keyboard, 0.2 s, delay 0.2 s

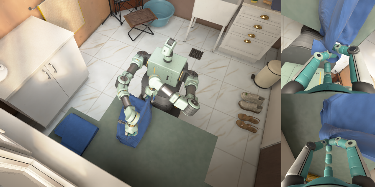R -69 1243 366, -9 98 -17, 78 18 60, 2, tips 0 -4 146, 9 5 140, -9 8 148. L 71 1180 641, -10 99 5, -86 -6 -50, 17, tips 0 16 143, -18 9 134, -10 -9 141. Base. Camera 2183, 0 87 49, 100 0 0

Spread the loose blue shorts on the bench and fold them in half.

R> d8 r3 s4 z28 L> d11 r1 s6
